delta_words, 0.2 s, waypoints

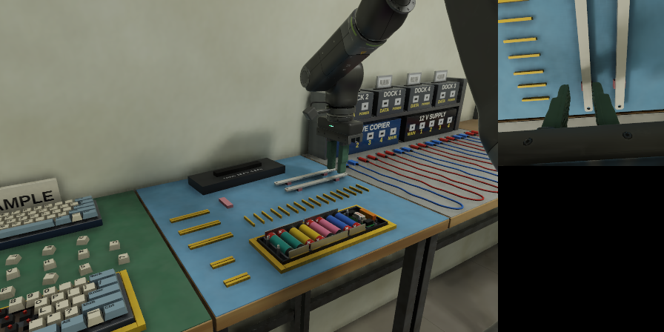R 216 294 805, 0 100 -1, -49 1 87, 26. Base. Camera 337, -1 34 94, 100 2 0

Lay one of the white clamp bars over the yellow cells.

R left 1 away 7 tipaway 0 B500500500
